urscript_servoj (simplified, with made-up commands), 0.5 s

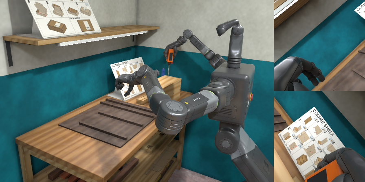R joints 85 63 -41 72 82 -86 -17, 544 -474 324, 10 -1 -99, 93 35 9, 35, tips 1 21 122, 22 68 125, 6 74 126, -13 68 122, -28 68 109. L joints 86 77 -68 125 58 -52 44, 493 272 272, 41 -11 -90, -87 23 -43, 38, tips 15 -20 124, 24 -73 125, 6 -73 125, -10 -40 66, -21 -39 60. Torso joints 263. Base. Camera -141 1244 689, 46 -82 -34, -86 -50 3
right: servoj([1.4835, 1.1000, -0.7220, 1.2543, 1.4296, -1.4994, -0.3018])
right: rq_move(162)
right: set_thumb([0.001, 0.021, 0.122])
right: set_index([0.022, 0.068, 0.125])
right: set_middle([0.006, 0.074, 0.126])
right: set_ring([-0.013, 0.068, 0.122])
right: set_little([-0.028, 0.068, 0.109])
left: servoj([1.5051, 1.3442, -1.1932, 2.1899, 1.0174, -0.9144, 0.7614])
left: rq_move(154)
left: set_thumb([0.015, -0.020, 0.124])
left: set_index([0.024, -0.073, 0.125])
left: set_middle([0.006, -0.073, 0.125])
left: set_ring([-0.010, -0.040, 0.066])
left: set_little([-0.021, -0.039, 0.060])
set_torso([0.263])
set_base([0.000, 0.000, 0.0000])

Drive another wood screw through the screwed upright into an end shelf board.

right: servoj([1.4404, 1.1077, -0.7284, 1.2509, 1.4395, -1.4761, -0.2990])
right: rq_move(202)
right: set_thumb([0.016, 0.049, 0.116])
right: set_index([0.020, 0.056, 0.122])
right: set_middle([0.005, 0.064, 0.123])
right: set_ring([-0.012, 0.065, 0.121])
left: servoj([1.5087, 1.3376, -1.1921, 2.1866, 1.0185, -0.9206, 0.7608])
left: rq_move(153)
left: set_index([0.024, -0.074, 0.125])
left: set_ring([-0.010, -0.040, 0.067])
set_torso([0.262])
